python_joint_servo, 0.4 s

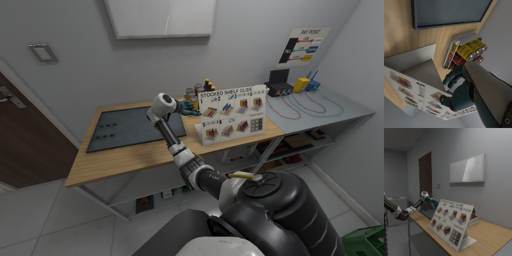R joints 37 6 81 -53 -101 -40, 467 -442 172, -54 -79 -30, 79 -35 -50, 23, tips 15 28 125, 23 65 125, 6 66 126, -10 41 65, -22 40 58. Torso joints 357. Base. Head -40 43. Camera 70 -57 602, 54 -47 -70, -64 -77 2
arm.servo_j([0.653, 0.109, 1.422, -0.929, -1.765, -0.704])
arm.gripper.move(0.023)
arm.move_thumb(0.015, 0.028, 0.125)
arm.move_index(0.023, 0.065, 0.125)
arm.move_middle(0.006, 0.066, 0.126)
arm.move_ring(-0.010, 0.041, 0.065)
arm.move_little(-0.022, 0.040, 0.058)
torso.move(0.357)
base.move(0.000, 0.000, 0.000)
head.move(-0.698, 0.749)

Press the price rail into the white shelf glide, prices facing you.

arm.servo_j([0.726, -0.015, 1.375, -1.054, -1.794, -0.716])
arm.gripper.move(0.060)
arm.move_thumb(0.015, 0.009, 0.125)
arm.move_index(0.023, 0.083, 0.125)
arm.move_middle(0.006, 0.084, 0.126)
arm.move_ring(-0.010, 0.040, 0.066)
arm.move_little(-0.021, 0.039, 0.059)
base.move(0.000, 0.000, -0.001)
head.move(-0.696, 0.749)
